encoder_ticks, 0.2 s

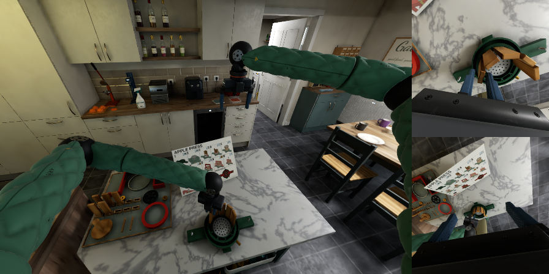R joints 108 46 -92 104 -76 97 -122, 761 -208 571, 0 0 -100, 0 -100 0, 110. L joints 80 21 -109 121 69 -76 75, 512 -72 148, 0 0 -100, -48 -88 0, 26. Torso joints 906. Base. Camera 156 -12 824, 82 -8 -56, -10 -99 0
3274,2572,996,3227,1183,3151,662,110,2962,2290,806,3422,2837,1187,2904,26,906,0,0,2048

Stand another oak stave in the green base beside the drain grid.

3274,2572,996,3227,1183,3151,663,110,2996,2318,812,3451,2861,1184,2867,26,906,0,0,2048
